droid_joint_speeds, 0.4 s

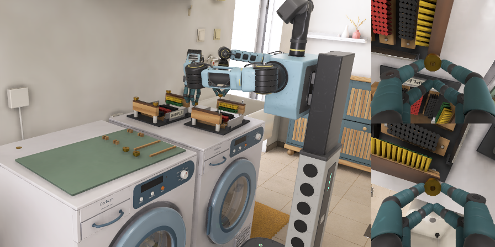R joints 84 46 -79 85 -95 96 -163, 536 -244 976, -1 0 -100, 92 39 -1, 20, tips 19 -19 131, 19 18 130, -19 5 126, -19 -6 126. L joints 84 13 -78 71 -99 98 161, 534 35 977, 0 0 -100, -24 97 0, 21, tips 19 18 131, 19 -19 131, -19 -6 127, -19 6 127. Torso joints 697. Base. Camera -480 1456 1420, 56 -77 -30, -79 -61 6

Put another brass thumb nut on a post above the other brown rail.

[0.00, 0.00, 0.00, 0.00, 0.00, 0.00, 0.00, 0.95, 0.000, 0.000, 0.000, 0.000, 0.000, 0.000, 0.000, 0.000, 0.000, 0.000, 0.000, 0.000, 0.00, -0.01, 0.00, 0.00, 0.00, 0.00, 0.00, 0.95, 0.000, 0.000, 0.000, 0.000, 0.000, 0.000, 0.000, 0.000, 0.000, 0.000, 0.000, 0.000, 0.000, 0.000, 0.000, 0.000]
